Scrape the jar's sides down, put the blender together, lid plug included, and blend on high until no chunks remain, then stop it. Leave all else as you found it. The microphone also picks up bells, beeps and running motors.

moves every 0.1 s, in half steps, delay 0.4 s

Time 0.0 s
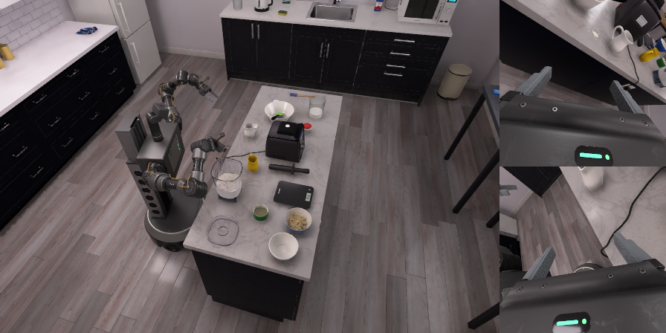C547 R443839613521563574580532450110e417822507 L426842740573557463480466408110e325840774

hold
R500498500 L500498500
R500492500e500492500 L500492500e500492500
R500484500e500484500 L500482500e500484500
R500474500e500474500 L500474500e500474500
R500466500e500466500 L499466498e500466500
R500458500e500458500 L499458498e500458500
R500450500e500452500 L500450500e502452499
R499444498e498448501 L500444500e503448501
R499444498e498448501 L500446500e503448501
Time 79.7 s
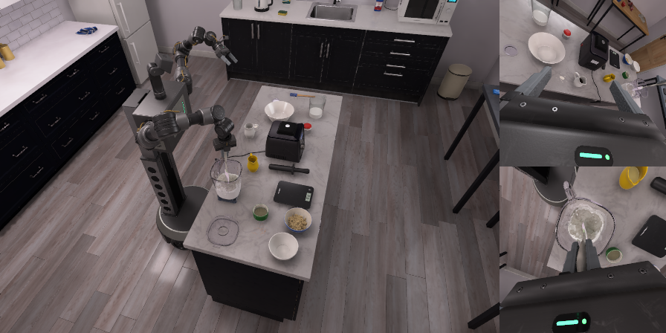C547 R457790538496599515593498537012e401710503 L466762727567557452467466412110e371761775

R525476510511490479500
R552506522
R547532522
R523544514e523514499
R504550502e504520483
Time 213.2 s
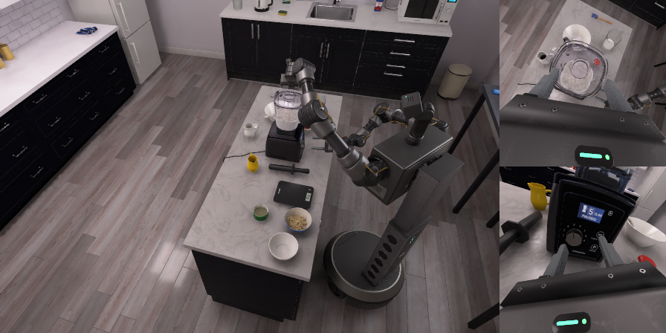C547 R588849613407518530518452586058e697810631 L549740617505577564600500492085e562712516

hold
hold
hold
hold
R499500498
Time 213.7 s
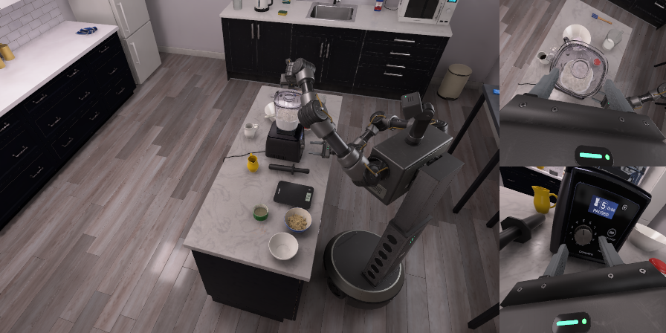C547 R586852611406512530521450584058e695815627 L549740617505577564600500492085e562712516

hold
R497500499
hold
hold
hold
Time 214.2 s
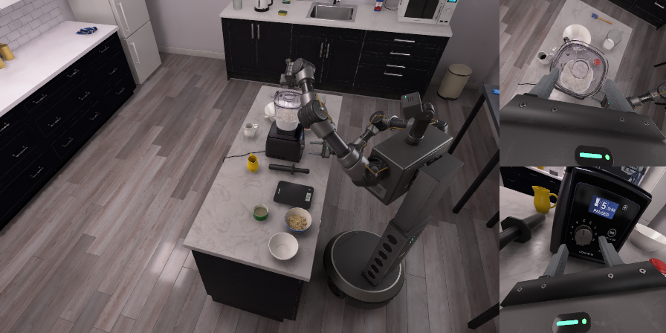C547 R586852611406512530521450584058e695815627 L549740617505577564600500492085e562712516

R494500502
R484500505
R471502511498498501500
R464504514
R460504516
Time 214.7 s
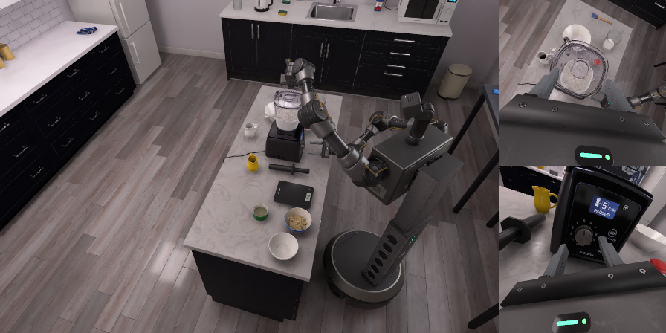C547 R585852611406512530521450584058e694815627 L549740617505577564600500492085e562712516

R464504511
R473502510
R483502503
R492500503
hold
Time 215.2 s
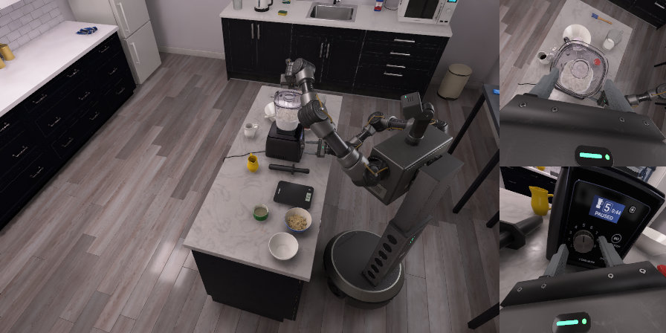C547 R577853614405512530520451585058e690815625 L549740617505577564600500492085e562712516

hold
R501500502500500500474
hold
hold
hold
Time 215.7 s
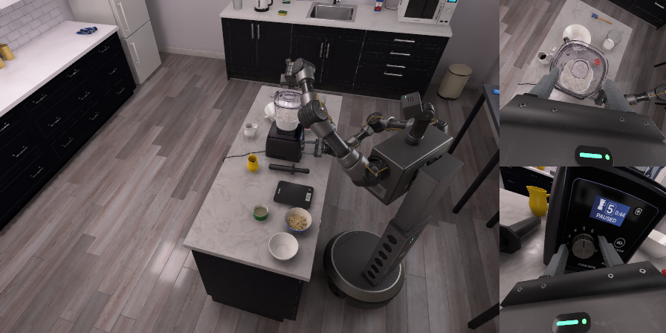C547 R574853615405512529520451585058e689815624 L549740617505577564600500492085e562712516

hold
R501500497
R501500497494500502500
R501500497461504513500
R501500497423510525500e522538491
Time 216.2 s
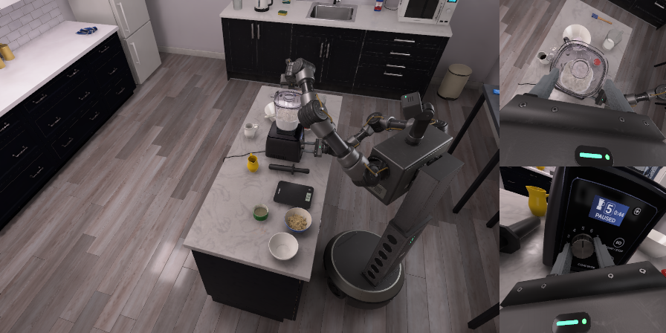C547 R574853615405512530520451585040e689815624 L549740617505577564600500492085e562712516

R501500497400512532500
R501500497394514534500
R501500497392514535500
R501500497392514535500
R501500497394514534500
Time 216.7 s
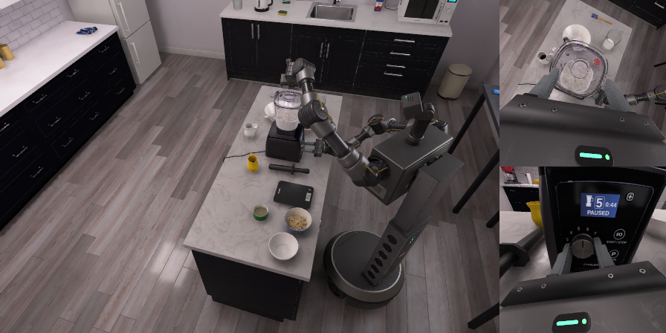C547 R574853615405512529527483595040e691819623 L549740617505577564600500492085e562712516

R501500497393514532500e521548470
R501500497393514532500
R501500497391514533500
R501500497391514533500
R501500497393514532500
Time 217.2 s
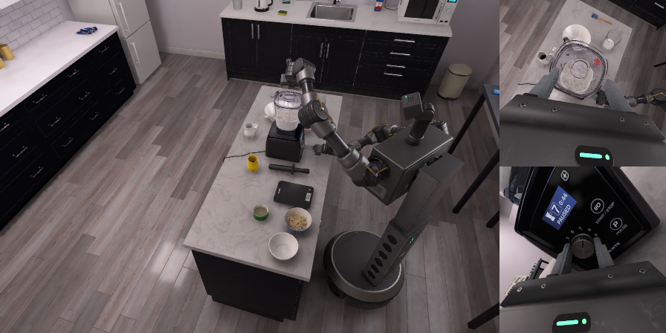C547 R574853615405511530528575560040e699834616 L549740617505577564600500492085e562712516

R501500497393514532500e510540456
R501500497399514531500
R501502497435508520500
R501502497470504509514
hold
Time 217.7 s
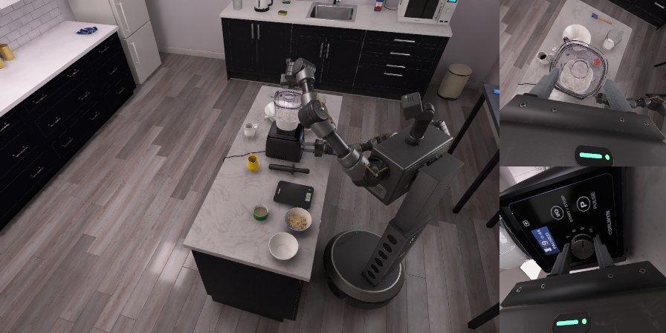C547 R574853615405512530503596473040e703845606 L549740617505577564600500492085e562712516

hold
hold
hold
R501498502
hold
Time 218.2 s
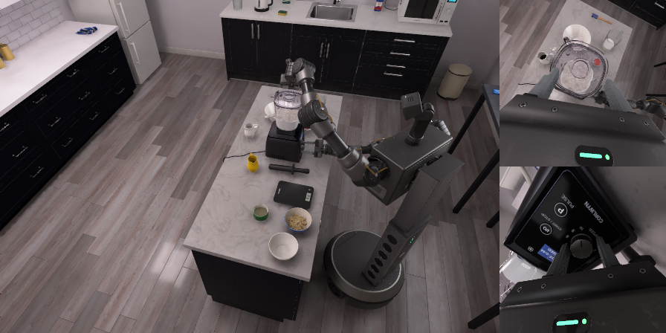C547 R574854615405512530494584446054e703848602 L549740617505577564600500492085e562712516

hold
hold
R508498497502498496500
R517498494506498494460
R530496495511496488460
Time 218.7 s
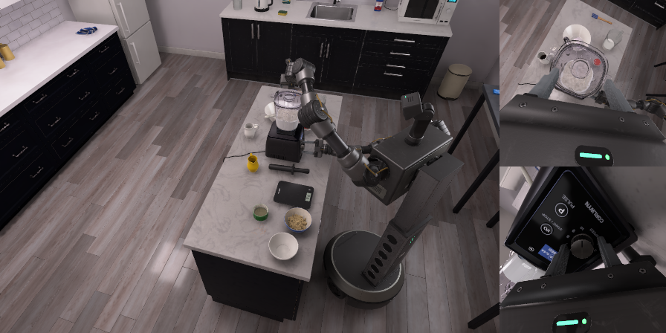C547 R574854615405512530493584446054e704848602 L549740617505577564600500492085e562712516

R535494499515494483460
R531490519521492477460
R521488534524492475468
R514486548526492474500
R510488550526492474500
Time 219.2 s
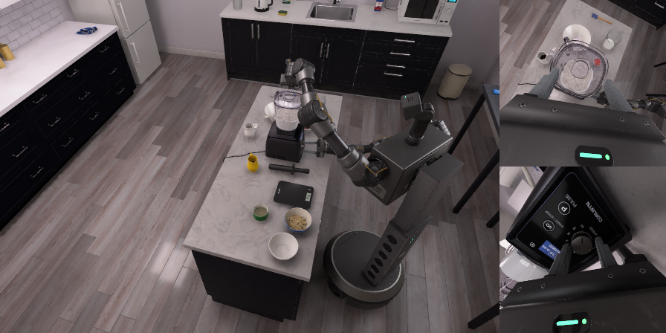C547 R578853614406516529499587451039e706848604 L549740617505577564600500492085e562712516

R506486551524492475500
R502490544519492478500
R494494532512496485500
R487500517
R488500503
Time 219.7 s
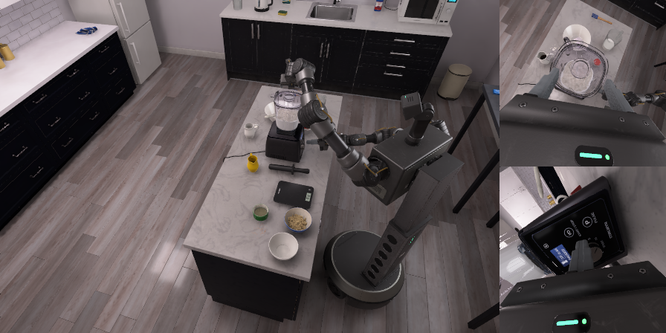C547 R583850623409529528521593470000e710839616 L549740617505577564600500492085e562712516

hold
hold
hold
hold
R500500500
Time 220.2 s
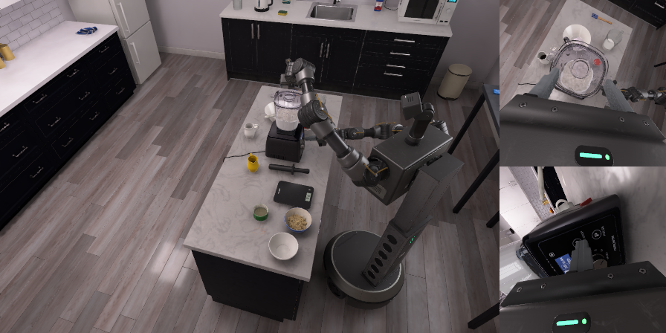C547 R581849629411535528529593478000e708832621 L549740617505577564600500492085e562712516

R497500502
R493500504501500502500
R487500506
R484500505
R484500505e485490502
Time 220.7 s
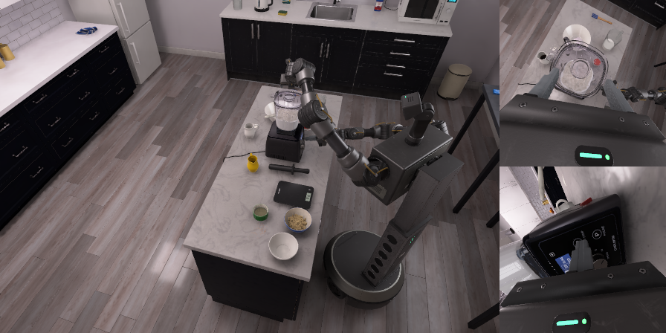C547 R581849629411535528529593478000e708832621 L549740617505577564600500492085e562712516

R489500502
R494502502
hold
R503500501
R512500497
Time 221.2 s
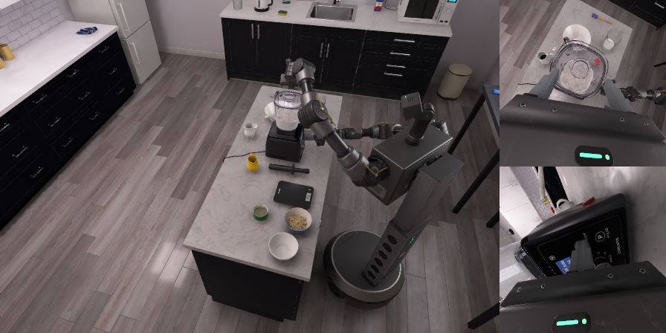C547 R578849630410534528529593478000e705831621 L549740617505577564600500492085e562712516

R520498494
R523498492
R521496492
hold
hold
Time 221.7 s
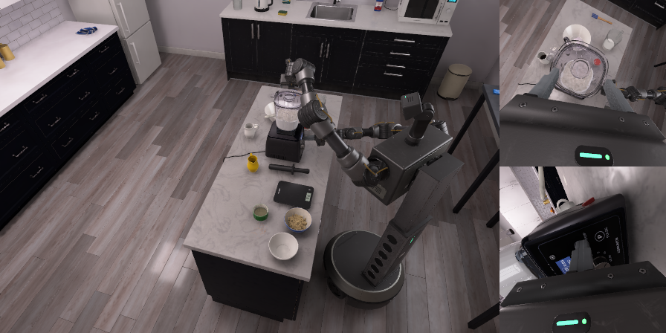C547 R579849630410534528529593478000e706831621 L549741617505577564600500492085e562712516

hold
hold
hold
hold
hold
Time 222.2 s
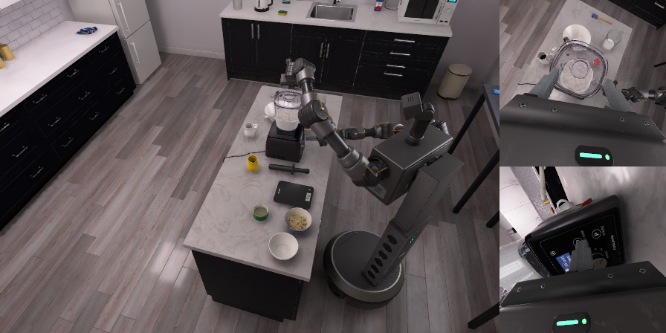C547 R582849629410534528529593478000e709832622 L549740617505577564600500492085e562712516

hold
hold
hold
hold
hold
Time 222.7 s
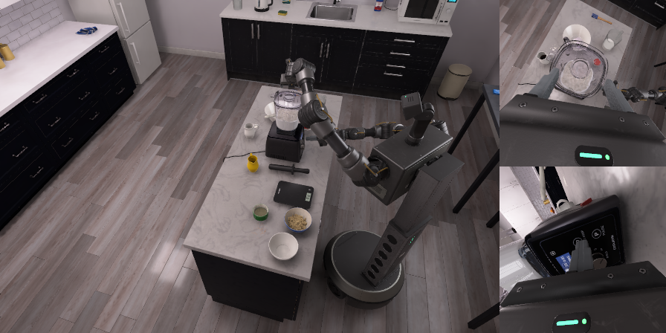C547 R582849629410534528529593478000e709832622 L549740617505577564600500492085e562712516

hold
hold
hold
hold
hold
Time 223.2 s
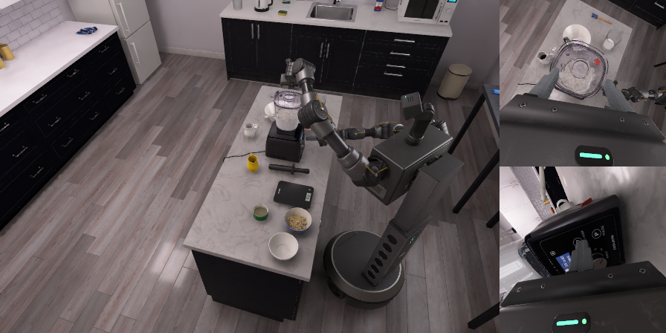C547 R582849629410534528529593478000e709832622 L549740617505577564600500492085e562712516

hold
hold
hold
hold
hold
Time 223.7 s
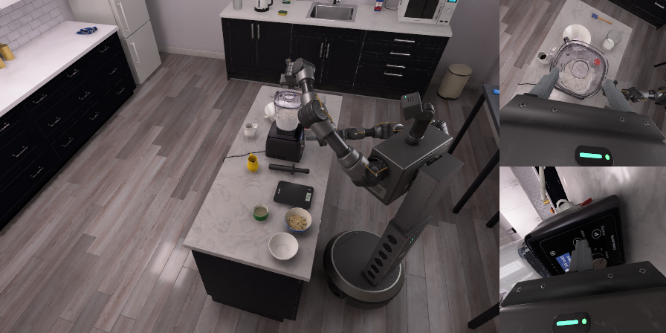C547 R582849629410534528529593478000e709832622 L549740617505577564600500492085e562712516

hold
hold
hold
hold
hold
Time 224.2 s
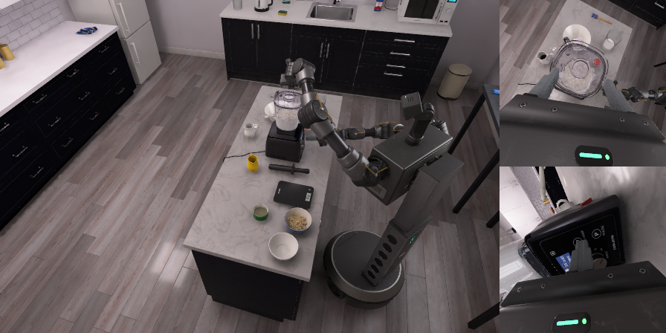C547 R582849629410534528529593478000e709832622 L549740617505577564600500492085e562712516

hold
hold
hold
hold
hold
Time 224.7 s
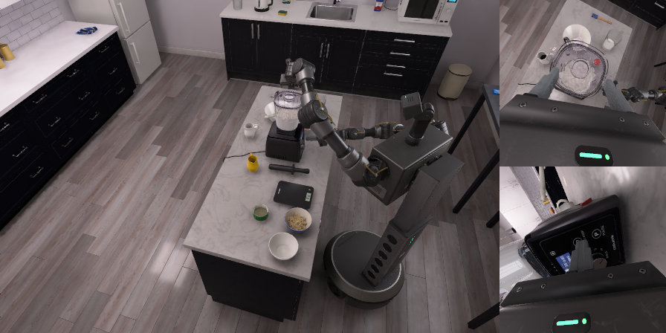C547 R582849629410534528529593478000e709832622 L549740617505577564600500492085e562712516

hold
hold
hold
hold
hold
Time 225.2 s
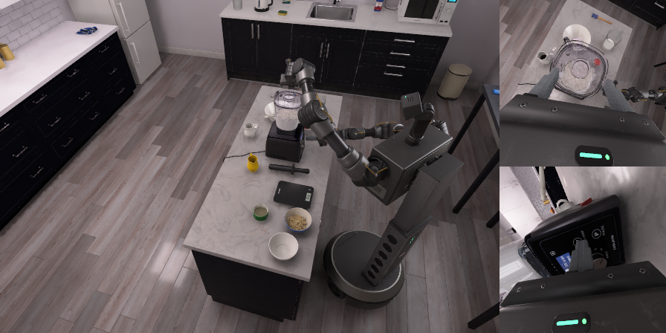C547 R582849629410534528529593478000e709832622 L549740617505577564600500492085e562712516

hold
hold
hold
hold
hold
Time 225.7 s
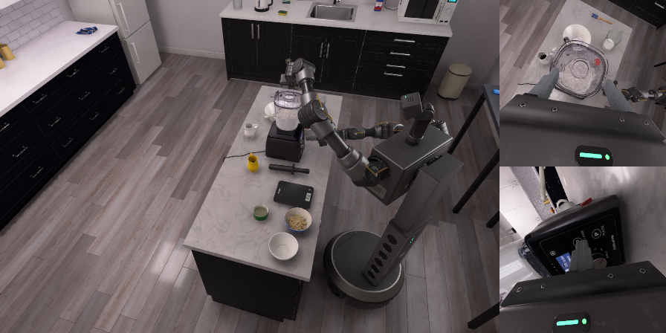C547 R582849629410534528529593478000e709832622 L549740617505577564600500492085e562712516

hold
hold
hold
hold
hold
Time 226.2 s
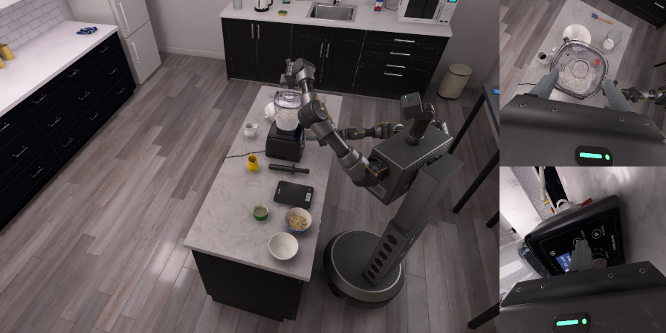C547 R582849629410534528529593478000e709832622 L549740617505577564600500492085e562712516

hold
hold
hold
hold
hold
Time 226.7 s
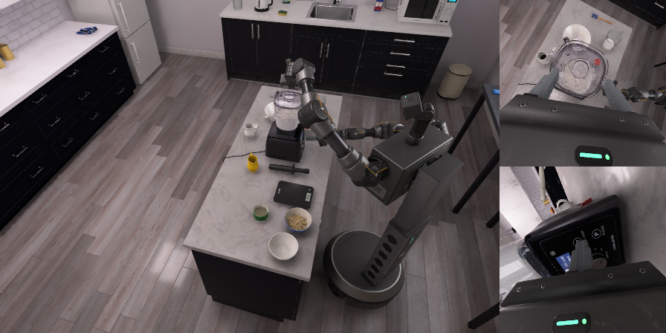C547 R582849629410534528529593478000e709832622 L549740617505577564600500492085e562712516

hold
hold
hold
hold
hold
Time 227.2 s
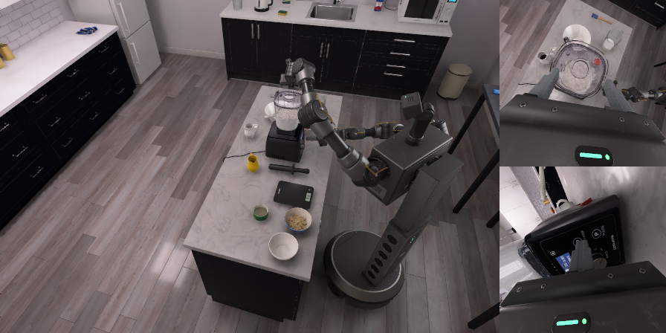C547 R582849629410534528529593478000e709832622 L549740617505577564600500492085e562712516

hold
hold
hold
hold
hold
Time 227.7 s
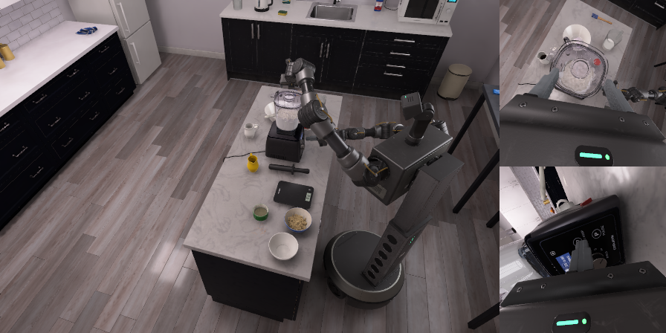C547 R582849629410534528529593478000e709832622 L549740617505577564600500492085e562712516

hold
hold
hold
hold
hold
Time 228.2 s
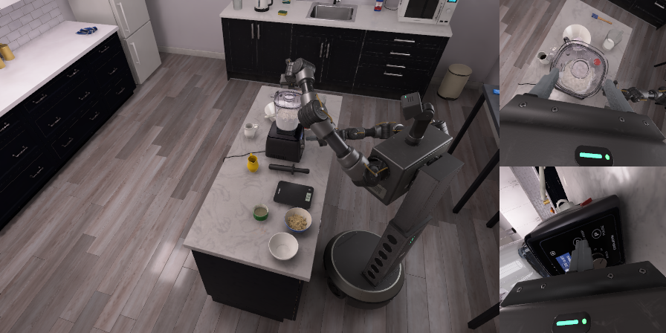C547 R582849629410534528529593478000e709832622 L549740617505577564600500492085e562712516

hold
hold
hold
hold
hold
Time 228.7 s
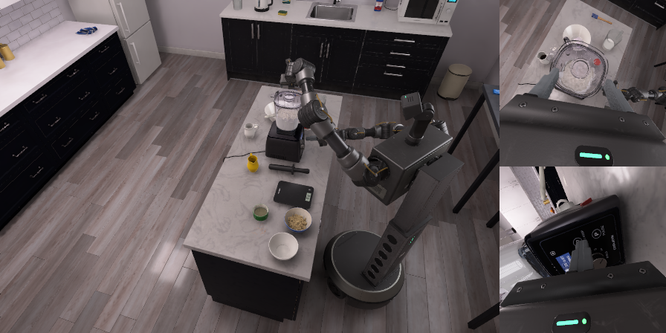C547 R582849629410534528529593478000e709832622 L549740617505577564600500492085e562712516

hold
hold
hold
hold
hold
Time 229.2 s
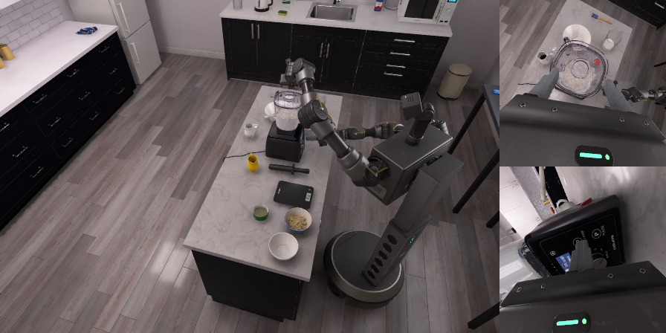C547 R582849629410534528529593478000e709832622 L549740617505577564600500492085e562712516

hold
hold
hold
hold
hold
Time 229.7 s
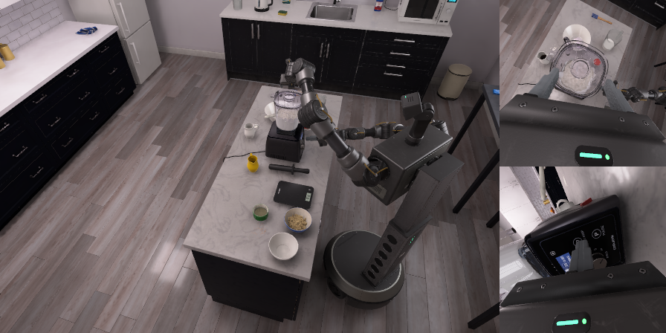C547 R582849629410534528529593478000e709832622 L549740617505577564600500492085e562712516

hold
hold
hold
hold
hold
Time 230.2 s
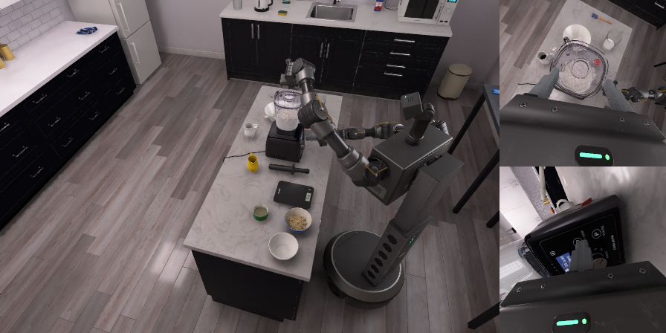C547 R582849629410534528529593478000e709832622 L549740617505577564600500492085e562712516

hold
hold
hold
hold
hold
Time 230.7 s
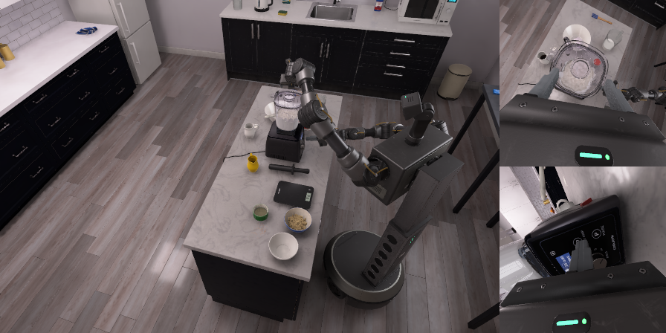C547 R582849629410534528529593478000e709832622 L549740617505577564600500492085e562712516

hold
hold
hold
hold
hold
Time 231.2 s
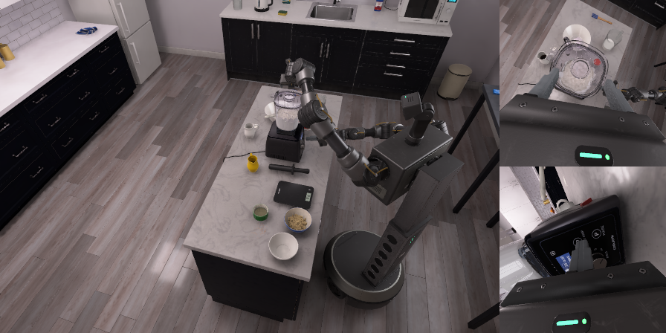C547 R582849629410534528529593478000e709832622 L549740617505577564600500492085e562712516

hold
hold
hold
hold
hold
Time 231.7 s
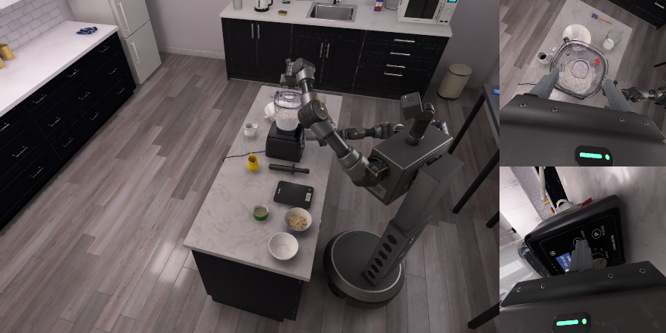C547 R582849629410534528529593478000e709832622 L549740617505577564600500492085e562712516

hold
hold
hold
hold
hold
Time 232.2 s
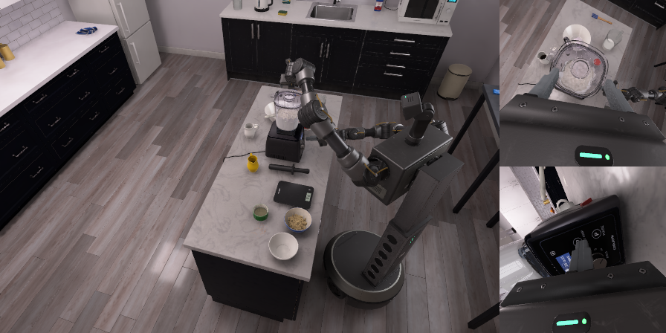C547 R582849629410534528529593478000e709832622 L549740617505577564600500492085e562712516

hold
hold
hold
hold
hold
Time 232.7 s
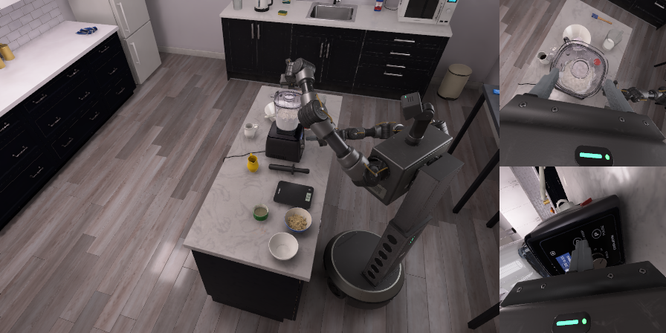C547 R582849629410534528529593478000e709832622 L549740617505577564600500492085e562712516

hold
hold
hold
hold
hold
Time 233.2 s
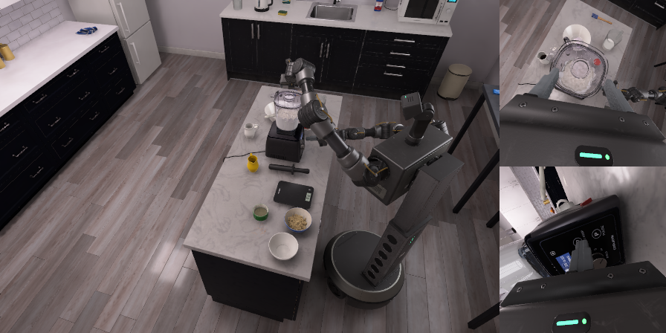C547 R582849629410534528529593478000e709832622 L549740617505577564600500492085e562712516

hold
hold
hold
hold
hold
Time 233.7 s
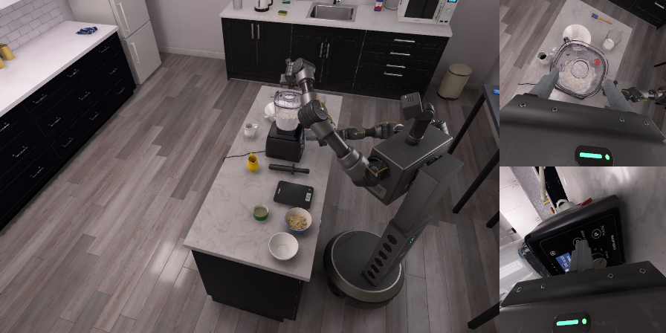C547 R582849629410534528529593478000e709832622 L549740617505577564600500492085e562712516

hold
hold
hold
hold
hold
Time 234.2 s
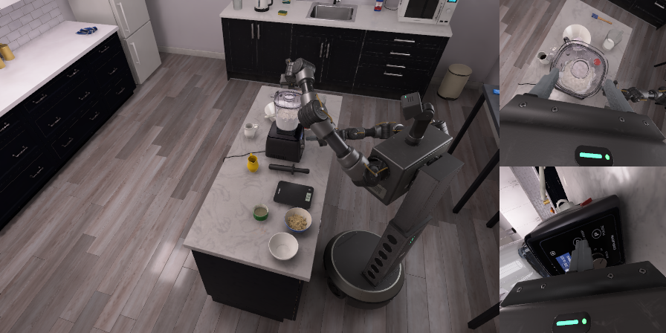C547 R582849629410534528529593478000e709832622 L549740617505577564600500492085e562712516

hold
hold
hold
hold
hold
